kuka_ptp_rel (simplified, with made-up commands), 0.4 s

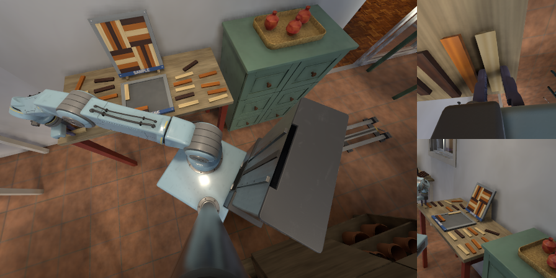R joints -15 76 5 36 -28 80 128, 751 201 20, 0 0 -100, -74 68 0, 23. Torso joints 484. Camera -33 135 685, 17 -32 -93, -88 -48 0

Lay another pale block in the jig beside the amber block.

PTP_REL {A1 -0.01, A2 -0.21, A3 -0.03, A4 0.14, A5 0.00, A6 0.08, A7 -0.03}
GRIP(0.2)
